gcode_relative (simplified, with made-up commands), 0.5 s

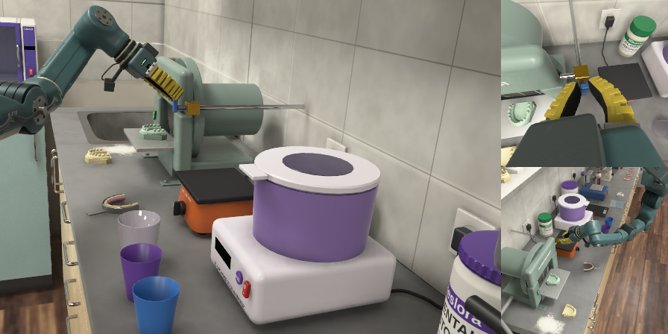R 350 -434 250, -12 -77 -63, -97 -5 24, 15. Base. Camera -838 -135 493, 87 -37 -32, -36 -93 8

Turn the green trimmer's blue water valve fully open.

G91 G1 X-6.3 Y11.4 Z10.6 A0.2 B-10.6 C-0.1 S67.6
M100 (base) 0.3 0.0 0.0
